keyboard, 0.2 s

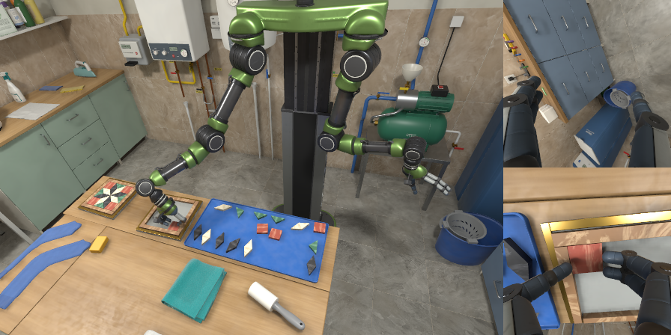R -443 991 801, 0 100 0, -95 0 30, 39, tips 0 -28 129, 12 28 131, -12 28 131. L 686 921 849, 59 71 -38, -39 66 64, 126, tips 0 75 145, 12 -74 147, -12 -74 147. Base. Camera 1874, -6 65 76, 100 9 0

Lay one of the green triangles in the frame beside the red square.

R> d15 r7 s4 z4
